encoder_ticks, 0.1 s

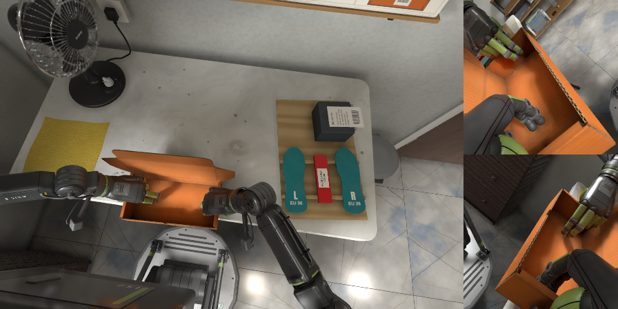R joints -1 39 -28 118 64 -74 -58, 271 -137 33, 1 0 -100, -5 100 0, 6, tips 15 39 123, 23 59 123, 6 59 123, -10 43 54, -22 42 50. L joints 36 55 -83 118 -124 34 150, 284 109 17, 13 -2 -99, -3 100 -2, 72, tips 14 -2 125, 23 -89 125, 7 -89 125, -10 -41 63, -22 -39 57. Torso joints 454. Base. Camera 173 -187 809, 35 4 -94, 14 -99 1
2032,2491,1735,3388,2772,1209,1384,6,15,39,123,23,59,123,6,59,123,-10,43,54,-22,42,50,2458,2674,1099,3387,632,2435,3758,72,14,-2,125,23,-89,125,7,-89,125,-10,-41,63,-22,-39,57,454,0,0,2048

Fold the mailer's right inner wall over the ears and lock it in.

2032,2480,1724,3371,2764,1216,1378,1,17,54,118,22,57,123,6,59,123,-10,43,56,-21,42,51,2451,2661,1098,3378,601,2458,3778,70,15,-4,125,24,-89,126,7,-89,125,-10,-41,63,-21,-39,57,453,0,0,2048
